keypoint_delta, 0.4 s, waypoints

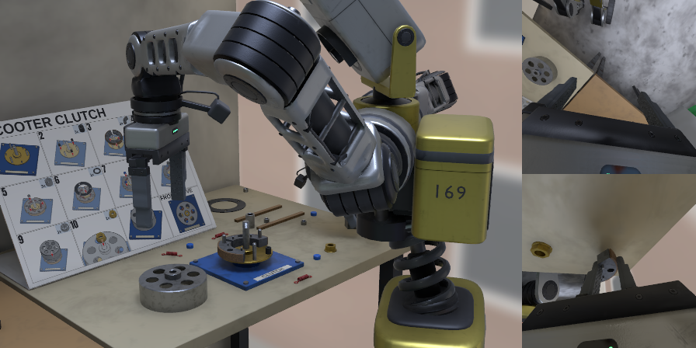R 211 578 1604, 45 88 -13, 27 0 96, 28. L -142 322 964, 0 100 0, -27 0 -96, 110. Base. Camera 618, 0 28 96, 100 1 0

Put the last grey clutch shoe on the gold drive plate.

R409489499509499526494499474 L500500500 B500500500
